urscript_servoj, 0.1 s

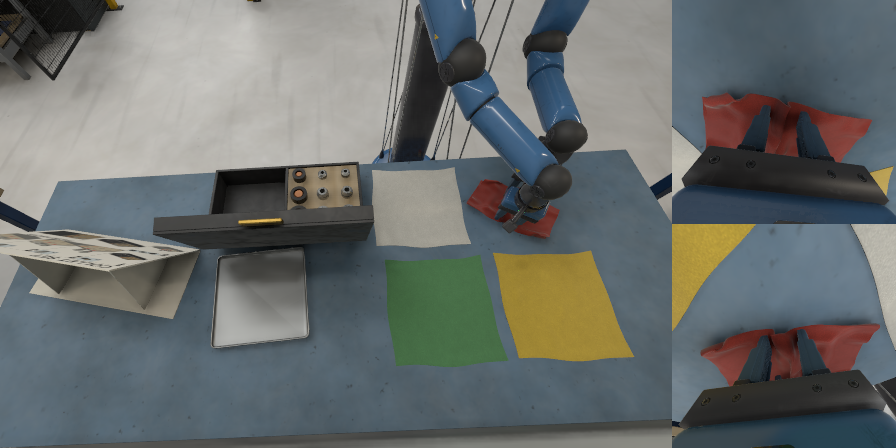R joints -31 35 42 9 -81 -116, 515 83 16, -14 10 -99, -58 -82 0, 38. L joints -12 0 94 1 -91 -24, 440 137 15, 5 -3 -100, 58 82 0, 38. Torso joints 802. Base. Camera 886 -403 788, -46 0 -89, 8 100 -4
servoj([-0.5347, 0.6180, 0.7305, 0.1595, -1.4196, -2.0196]) # right
rq_move(152) # right
servoj([-0.2042, 0.0042, 1.6329, 0.0184, -1.5873, -0.4128]) # left
rq_move(151) # left
set_torso([0.802])
set_base([0.000, 0.000, 0.0000])

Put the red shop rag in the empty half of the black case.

servoj([-0.5346, 0.6225, 0.7188, 0.1598, -1.4138, -2.0206]) # right
rq_move(171) # right
servoj([-0.2032, 0.0047, 1.6288, 0.0178, -1.5852, -0.4138]) # left
rq_move(172) # left
set_base([0.000, 0.000, 0.0003])
